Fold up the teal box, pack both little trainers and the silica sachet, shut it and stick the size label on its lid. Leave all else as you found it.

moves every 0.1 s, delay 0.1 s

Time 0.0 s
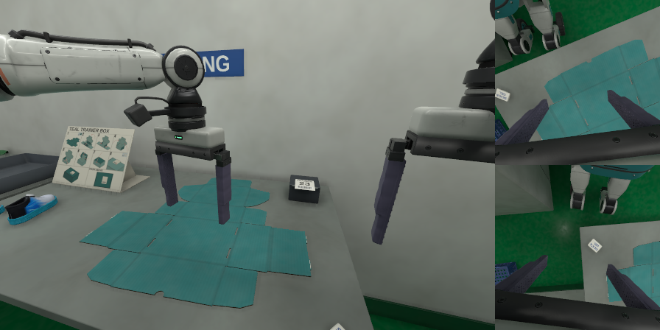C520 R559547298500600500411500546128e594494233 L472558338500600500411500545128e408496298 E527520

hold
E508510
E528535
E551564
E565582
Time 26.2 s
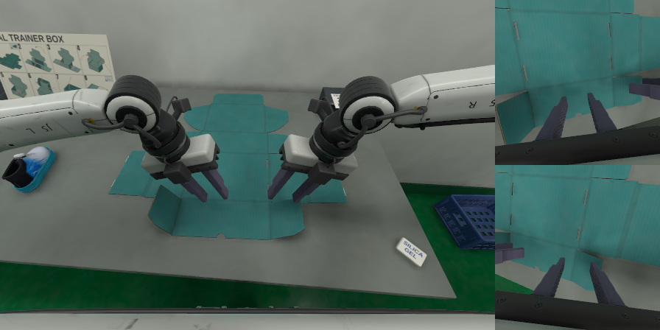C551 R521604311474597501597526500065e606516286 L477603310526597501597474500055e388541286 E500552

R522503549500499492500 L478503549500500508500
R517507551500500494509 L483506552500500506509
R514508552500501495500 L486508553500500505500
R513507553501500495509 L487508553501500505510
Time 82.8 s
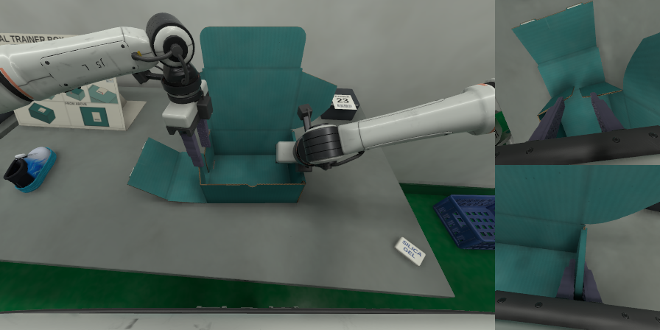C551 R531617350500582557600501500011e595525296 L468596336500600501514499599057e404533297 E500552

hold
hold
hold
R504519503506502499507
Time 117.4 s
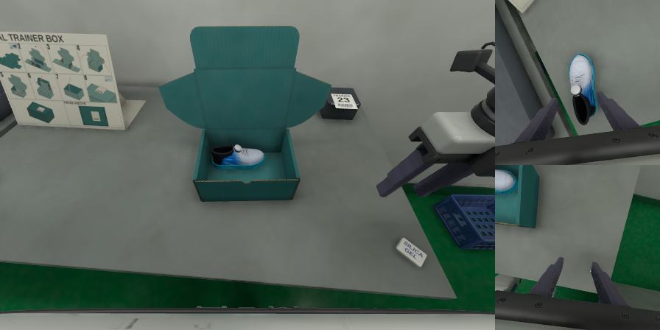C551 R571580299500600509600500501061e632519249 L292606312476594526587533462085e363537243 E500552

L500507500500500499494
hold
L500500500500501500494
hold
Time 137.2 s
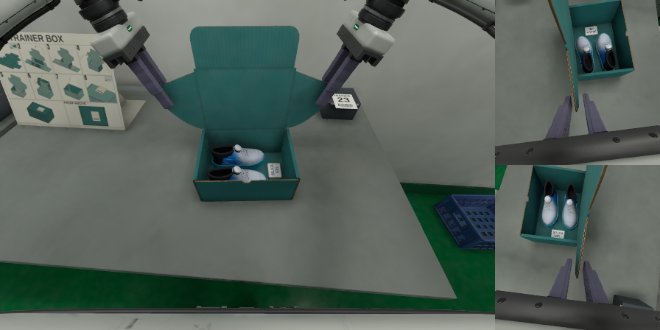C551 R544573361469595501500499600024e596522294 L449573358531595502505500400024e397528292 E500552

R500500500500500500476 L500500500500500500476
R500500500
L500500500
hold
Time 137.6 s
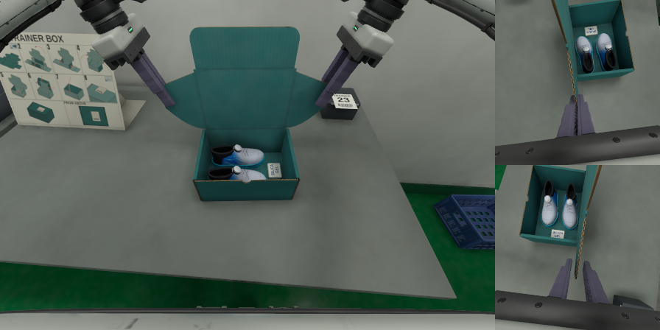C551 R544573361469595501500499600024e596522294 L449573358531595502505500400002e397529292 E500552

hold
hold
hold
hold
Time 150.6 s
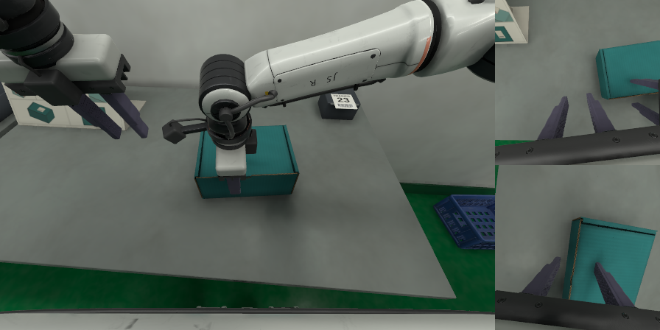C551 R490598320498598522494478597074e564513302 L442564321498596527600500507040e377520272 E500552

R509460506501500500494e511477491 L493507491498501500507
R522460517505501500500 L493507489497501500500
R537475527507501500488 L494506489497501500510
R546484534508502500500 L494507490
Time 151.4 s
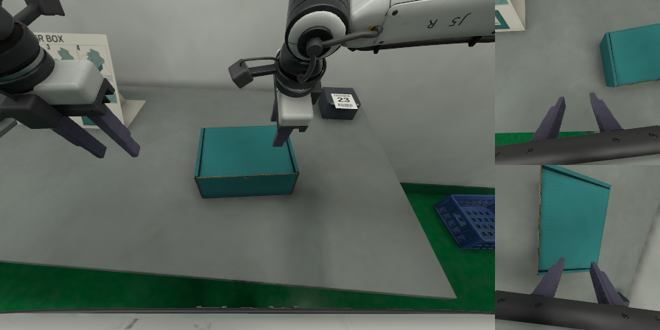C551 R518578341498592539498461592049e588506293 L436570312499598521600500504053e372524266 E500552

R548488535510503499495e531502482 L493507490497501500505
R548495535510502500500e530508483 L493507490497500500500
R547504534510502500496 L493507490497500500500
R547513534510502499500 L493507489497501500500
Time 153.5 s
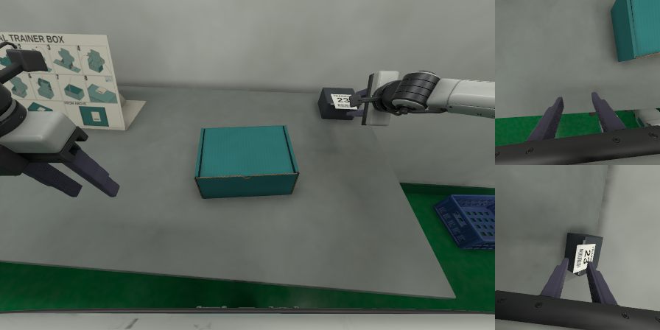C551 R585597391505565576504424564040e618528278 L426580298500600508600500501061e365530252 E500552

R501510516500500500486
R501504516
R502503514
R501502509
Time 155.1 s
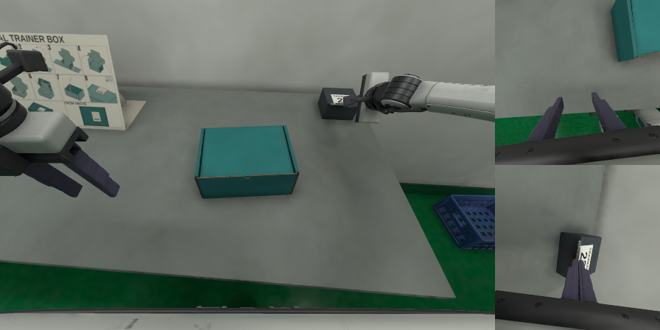C551 R586600400505562578504421562000e613532284 L427580298500600509600500500061e365530252 E500552

L551496536506510500500e527488551
L550496536506510499460
L550495536507510499460
L550495536507511498460
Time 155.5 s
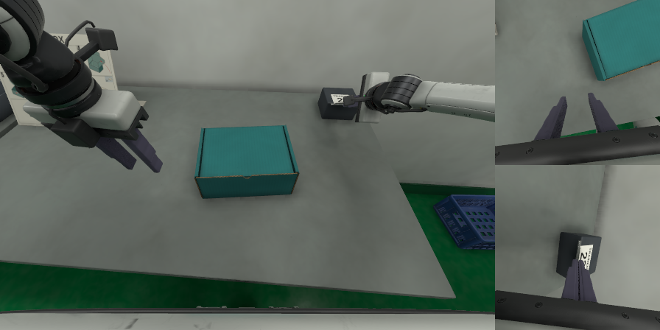C551 R586600400505562578504421562000e612532284 L448578314503598518599500485036e376526272 E500552

L551495536507511498475
L551496536507510498500
L551496536507510497500
L550495536507510497500e535496522
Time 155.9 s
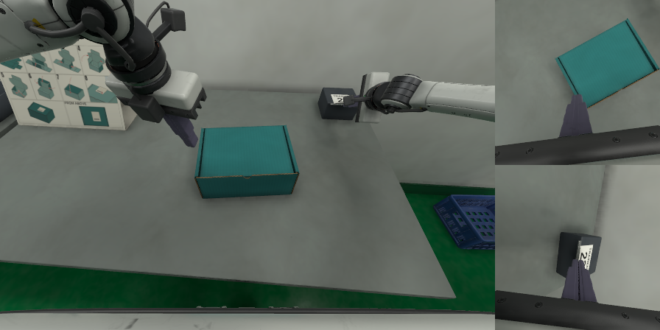C551 R586600400505562578504421562000e612532284 L473576331510596527595500467000e396524291 E500552

Re497497503 L550495535507510497500e537497520
L551495535507511497500e537499518
L551495536507511497500e536500515
R500509498 L547496534506510497500
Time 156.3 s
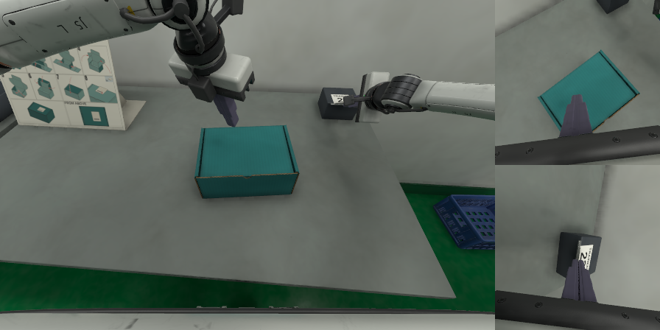C551 R586600400505562578504421562000e612531284 L492574344517593533589500454000e409523297 E500552

R500502498 L529497522504506498500
R500493498 L510499509
R500479498
R498467497 L499499499501500499500
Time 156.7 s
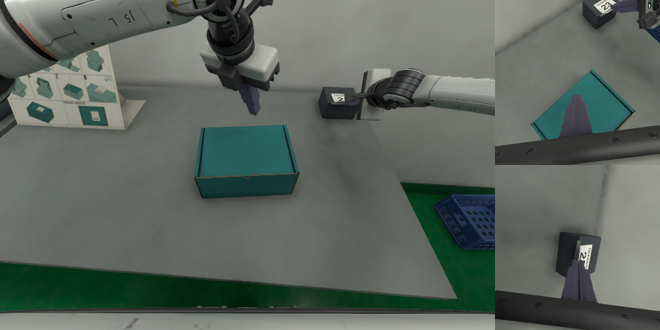C551 R586597400505563577504423563000e612530284 L503573351521591535586500448000e419523300 E500552

R493464494499499500500
R486468490
R471478480499499500500e503484493
R457488469500498500500
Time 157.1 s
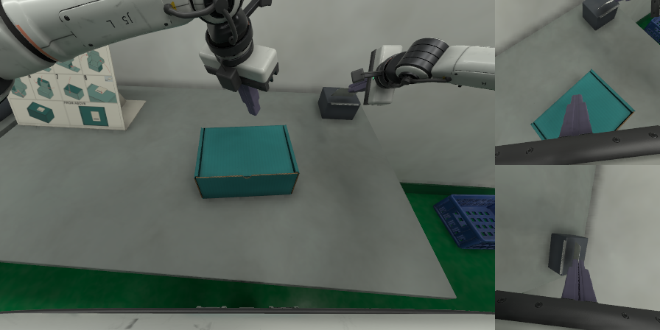C551 R579582394504565576503424564000e614521281 L503573351522591536585500448000e418523301 E500552

R449494464500498500500
R447495463500498500500
R446496463500497500500e491493507
R446496462e486491511
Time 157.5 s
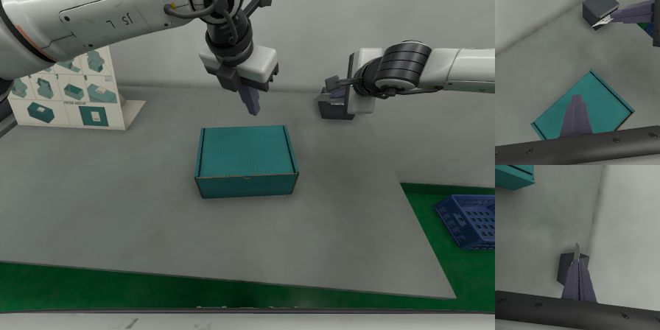C551 R556580378501564577501423564000e612519281 L503573351522591536586500448000e418523301 E500552

R447497462499498501500e483491513
R447497462499497501500e480492515
R447496462500497500500e472492519
R446496462500497500500e466492521
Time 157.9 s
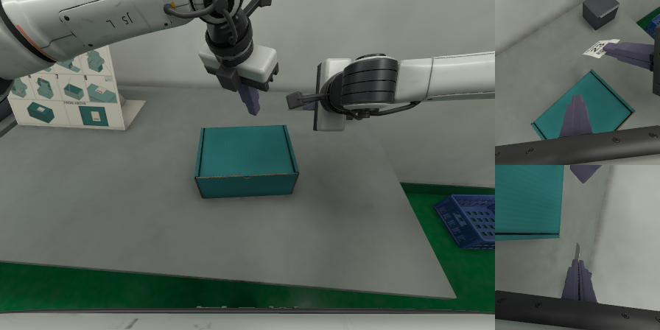C551 R536578363499564577499423564000e606516286 L502573351522591536586500448000e418523301 E500552

R446497463e462490521
R447497462499498500500
R446496462500497500500
R450496465500497500500
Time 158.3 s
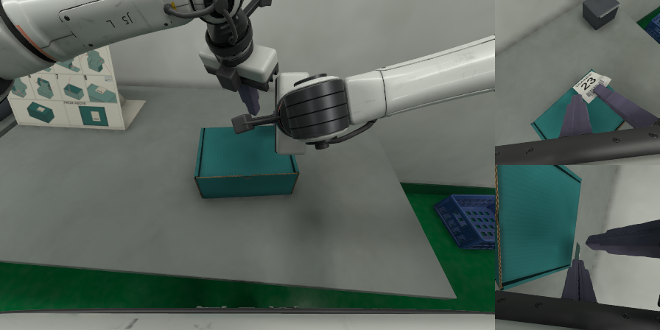C551 R514577346497565576498424565000e590512295 L502572351522591536585500448000e418523301 E500552

R462495476
R481496490
R499500500
R501500501500500496500
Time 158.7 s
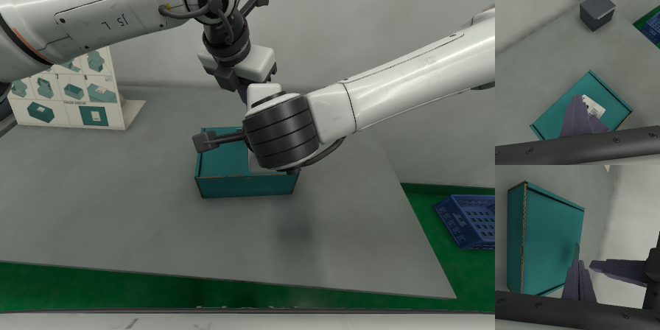C551 R501576338493564576497423564000e577511299 L503573351524590535585498447000e417524300 E500552

R501500501500500497500
hold
hold
hold
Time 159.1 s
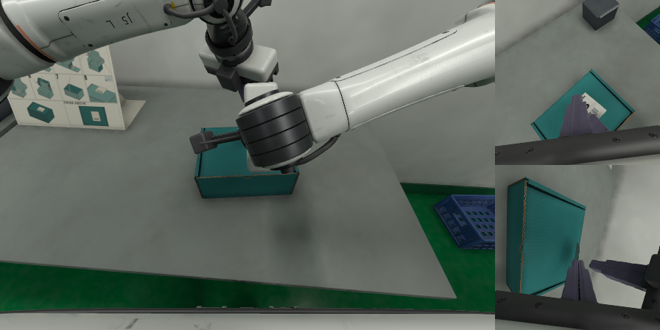C551 R502576338495564576495423564000e576510299 L503573351522591536586500448000e418523301 E500552

hold
R500501500500500501500
hold
hold
hold
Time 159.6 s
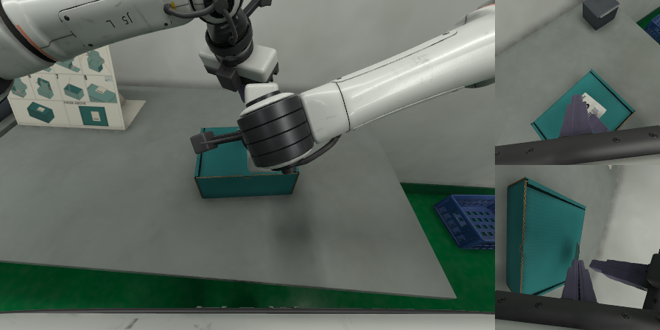C551 R502576338495564576495423564000e576511299 L503573351522591536586500448000e418523301 E500552

R500510499 L500506500
R501520498 L500512500
R501520496 L500515501
R500514493 L500515500
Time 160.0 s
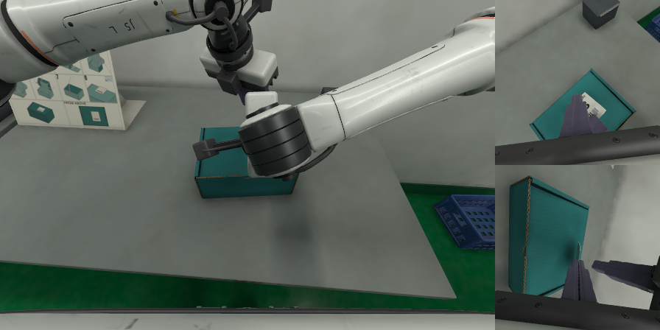C551 R502581338495564576495423564000e575514300 L503576351522591536585500448000e418525301 E500552

R500511492 L500515500
R500512493e495504502 L500515500
R501513494e495504502 L500515500
R500513494 L500514500
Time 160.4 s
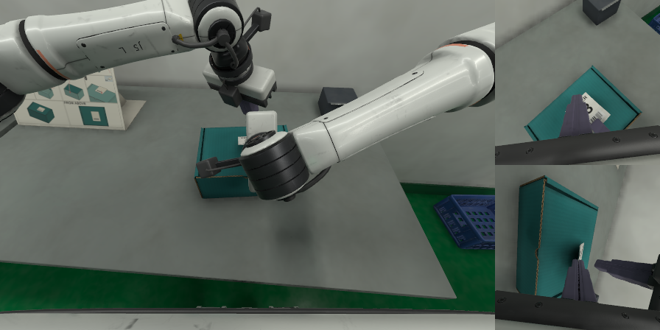C551 R502586335495564576495423564000e574516301 L503582351522591536586500448000e418527301 E500552

R500514495 L500514500
R500513496 L500515500
R501508498 L500514500
L500513500
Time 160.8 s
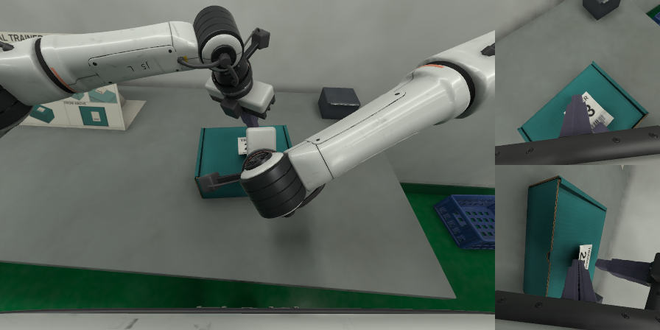C551 R502592333495564577495423564000e572519302 L503588351522591536586500448000e417531301 E500552

L500514500
R500499500500500500514 L500513500
R500499500 L500507500
L500503500
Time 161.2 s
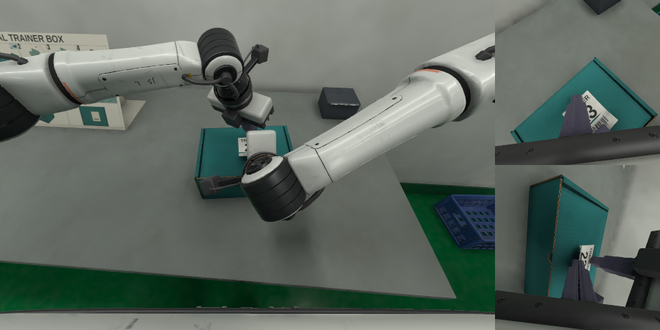C551 R502592333495564577495423564000e572520303 L503594351522591536586500448000e417534301 E500552

L500503500500500500500
R500500500
R500498496
R500496491
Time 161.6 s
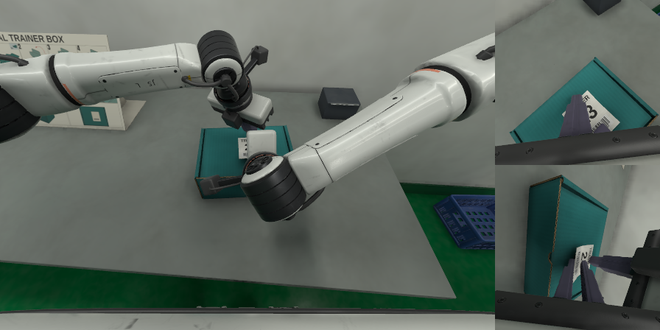C551 R502592333495564577495423564014e572520303 L503594351522591536586500448000e417534301 E500552

R501496484
R501497481
R501499487
hold
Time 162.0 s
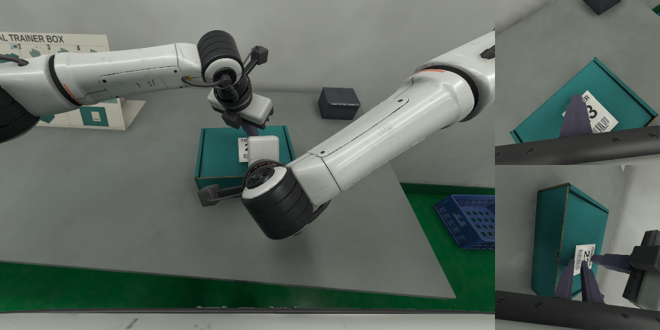C551 R503591326494564577495423564014e570519303 L503594351522591536586500448000e417534301 E500552

hold
R500500501
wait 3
R499500500
hold
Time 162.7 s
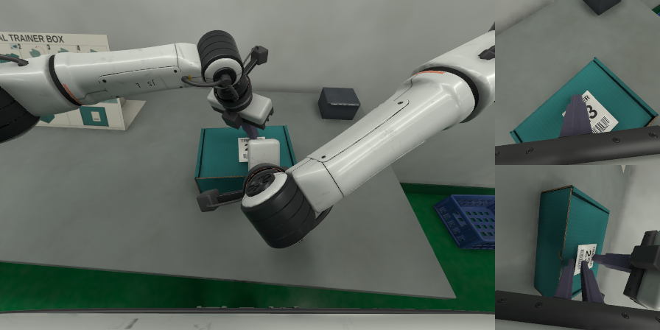C551 R503591325495564577495423564014e570519303 L503594351522591536586500448000e417534301 E500552

hold
hold
R511497501500500500505 L500494495
R521493502500500500510 L500488490
R525491502 L502497488
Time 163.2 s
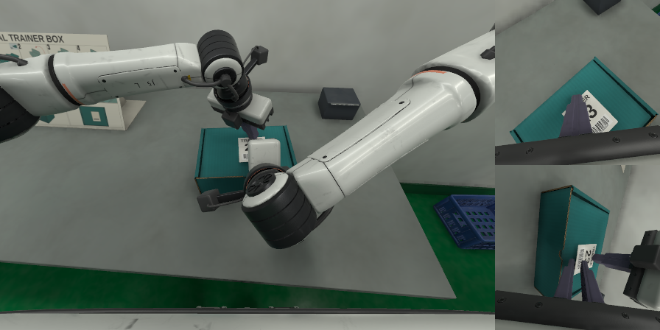C551 R506590325495564577495423564014e575518301 L503592349522591536586500448000e417533301 E500552

R525492502500500500515 L501511487
R525493506e530489487 L500504488
R525492511500501500505e532491486 L501489489
R525492513e533495484 L501497488
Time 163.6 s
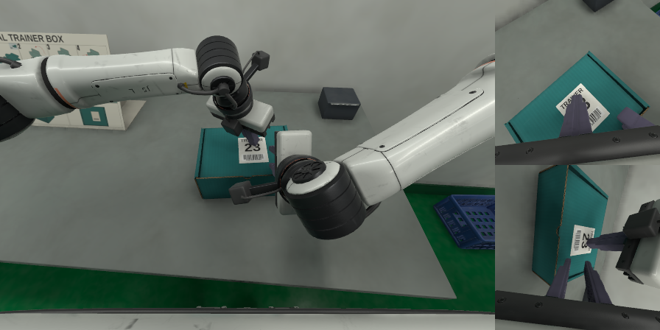C551 R517586327494564577495423564034e589514296 L503592344522591536586500448000e416532301 E500552

R523493512e531496484 L501511488
R513496508 L501504488
R504498503500500500500 L501489489
L500498488
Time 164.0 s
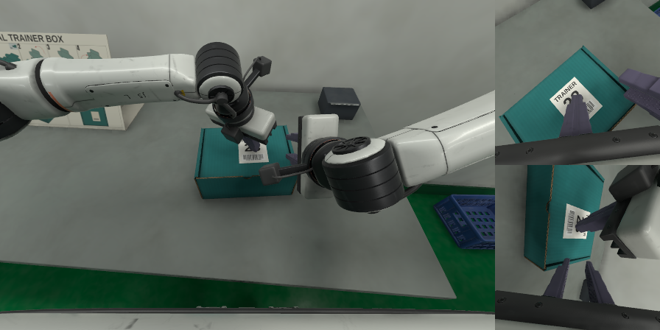C551 R524584332495564576496423564034e597513292 L504593339522591536586500448000e415532300 E500552

L500513488
L501514493
hold
hold
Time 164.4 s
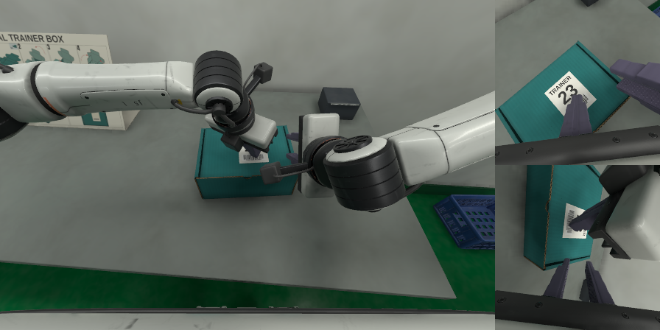C551 R524584332495564577496423564034e597513292 L504595336522590537586500448000e414534300 E500552

hold
hold
L496486496499500500514
L489469493499500500523
L475466489e474479489
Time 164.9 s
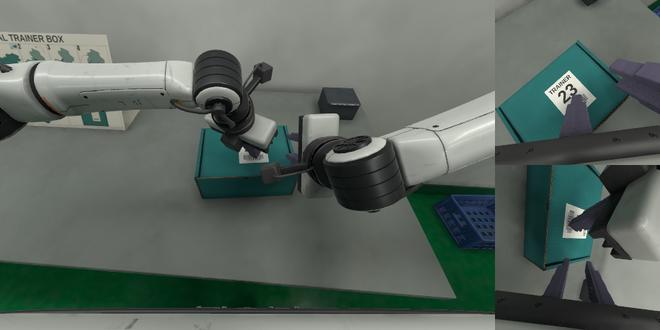C551 R524584332495564576496423564034e597513292 L503593335522591536586500448000e414533300 E500552

L462476483500500500540e463486483
L456482481500500500540e458492478
L455483480499500500540
L455482479499500500521
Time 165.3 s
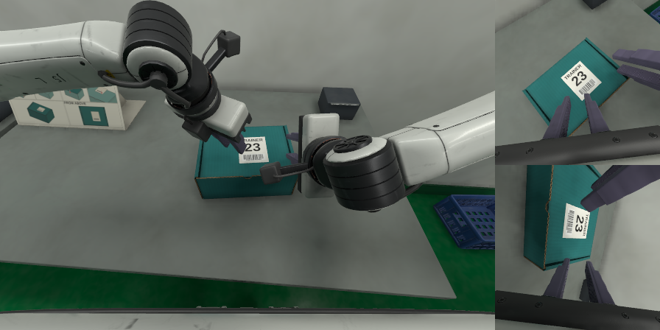C551 R524584332495564577496423564034e597513292 L486580327522590537586500448050e395526290 E500552

L458484480
L474491488
hold
L500500500
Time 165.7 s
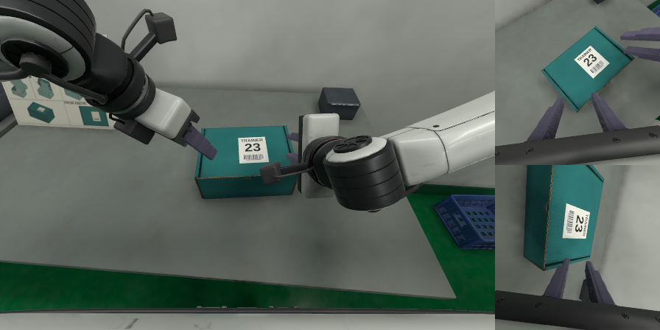C551 R524584332495564577496423564034e597513292 L472574320523590536586499448060e384525282 E500552

L500500501500500501500
R503498500500500500513
R518487503
R534475507500500500526
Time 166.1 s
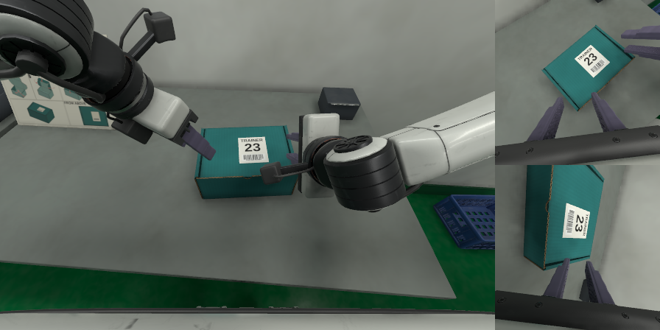C551 R525583332495564576496423564034e598513291 L472574321522591536586500448060e385525282 E500552

R542469508
R540470507
R524482504
R508494502e506497490
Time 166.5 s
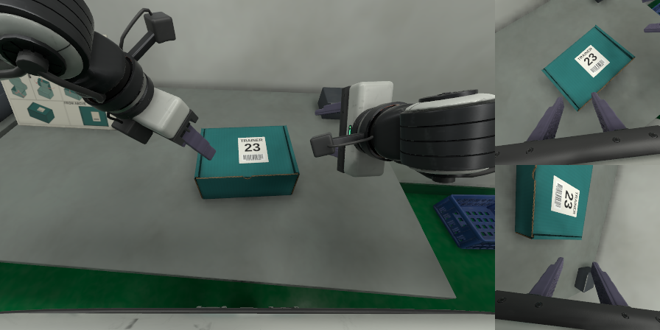C551 R541571335494564576496423564060e617511274 L472574321522591536586500448060e385525282 E500552

hold
hold
hold
hold
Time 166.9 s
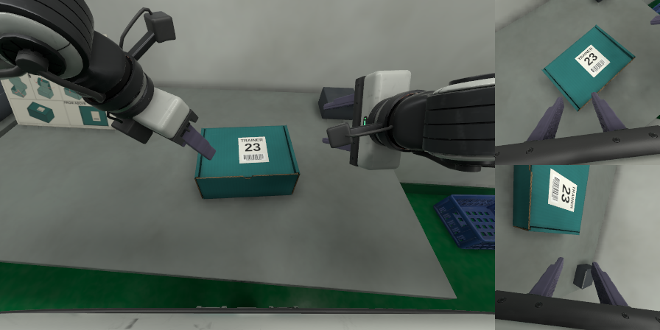C551 R543570335495564576496423564060e619511271 L472574321522591536586500448060e385525282 E500552

hold
hold
hold
hold
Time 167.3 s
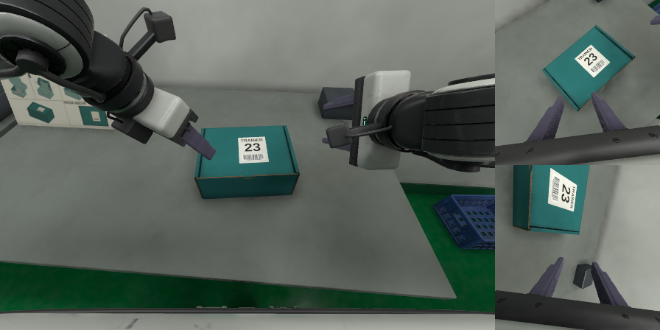C551 R543570335495564577496423564060e619511271 L472574321522591536586500448060e385525282 E500552

hold
hold
hold
hold
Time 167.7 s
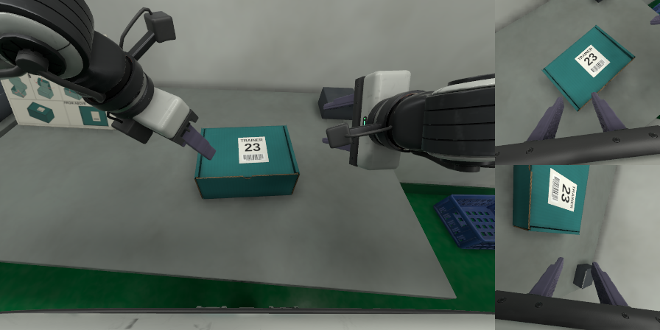C551 R543570335495564577496423564060e619511271 L472574321522591536586500448060e385525282 E500552

done
